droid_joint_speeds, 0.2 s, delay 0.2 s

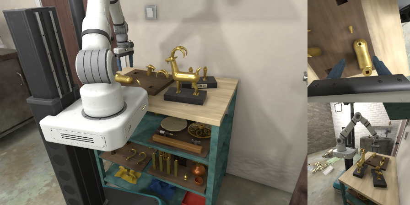R joints -106 36 102 0 42 -45, -85 521 120, 1 0 -100, -48 -88 0, 74. Torso joints 525. Base. Camera 451 -588 497, -28 84 -46, 96 29 -6

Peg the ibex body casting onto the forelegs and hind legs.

[-0.04, 0.06, 0.01, -0.03, -0.05, -0.12, 0.33, 0.000, 0.000, 0.000, 0.00]
